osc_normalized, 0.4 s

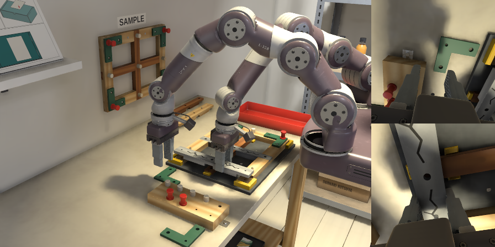R 359 186 38, 1 0 -100, 0 -100 0, 39. L 491 330 82, -1 0 -100, 0 -100 0, 41. Base. Camera -126 1135 647, 51 -76 -40, -83 -56 2

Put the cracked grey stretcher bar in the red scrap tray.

[0.002, -0.290, 0.224, 0.000, 0.000, 0.000, 0.38, 0.000, 0.000, 0.000, 0.000, 0.000, 0.000, 0.13, 0.000, 0.000, 0.000]
